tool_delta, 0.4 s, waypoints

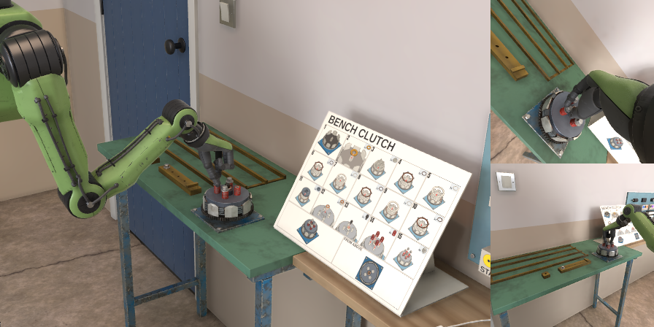R -66 745 1627, 13 99 -9, 67 -2 74, 0, tips 6 38 125, 25 53 125, 7 45 71, -10 41 63. Base. Camera 844, 0 40 92, 100 -1 0

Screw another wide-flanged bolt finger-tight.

R500500501500500500500t515512496i495488495m500500499r500500500 B500500500
